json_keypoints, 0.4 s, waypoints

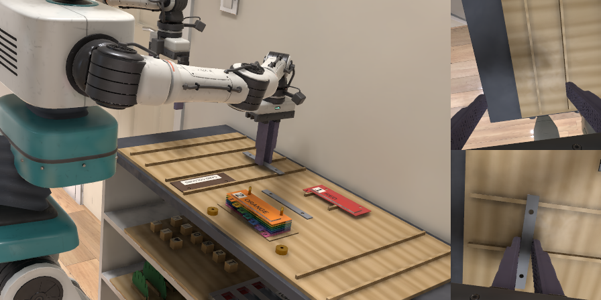R 598 -38 829, 0 0 -100, -100 1 0, 19. L 410 179 953, 0 0 -100, 0 -100 0, 128. Base. Camera -401 -1131 1399, 58 73 -35, 80 -58 11
{"right": {"points": [598.9, -38.2, 949.4, 617.8, -38.0, 829.3, 579.0, -37.6, 829.4]}, "left": {"points": [410.0, 179.2, 1072.8, 410.3, 105.2, 952.9, 410.0, 253.2, 952.8]}, "base": [0.0, 0.0, 0.000]}

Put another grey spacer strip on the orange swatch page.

{"right": {"points": [597.6, -38.7, 958.4, 611.8, -38.5, 838.3, 582.3, -38.2, 838.4]}, "left": {"points": [409.7, 178.8, 1072.9, 410.0, 104.8, 952.9, 409.7, 252.8, 952.9]}}
